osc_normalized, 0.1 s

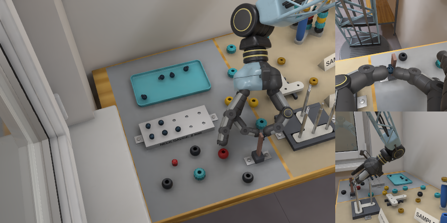R 500 189 861, -80 14 -59, 17 99 0, 7, tips 0 -17 158, 30 94 176, 0 13 160, -30 94 176. Base. Camera -47 462 1715, 62 -6 -78, -19 -98 -8

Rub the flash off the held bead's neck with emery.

[0.011, -0.007, -0.021, 0.000, 0.000, 0.000, 1.00, 0.000, 0.000, 0.000, 0.000, 0.000, 0.000, 0.000, 0.000, 0.000, 0.000, 0.000, 0.000, 0.000, 0.000, 0.000]
